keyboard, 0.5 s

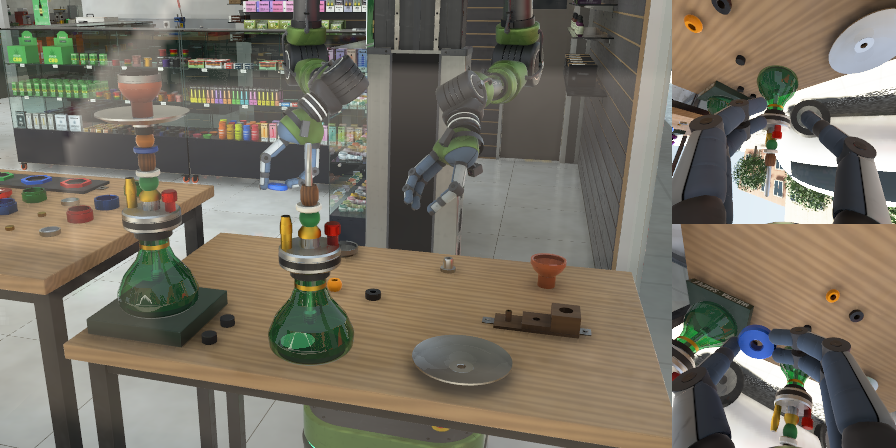R -88 354 1331, -17 97 -18, 96 20 19, 33, tips 0 -56 145, 12 -6 135, -12 -6 135. L 156 346 1185, -54 77 -35, 54 0 -84, 37, tips 0 28 146, 12 -27 147, -12 -26 147. Base. Camera 1277, 0 31 95, 100 0 0

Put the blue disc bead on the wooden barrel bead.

R> d30 r72 s94 x15 L> x1
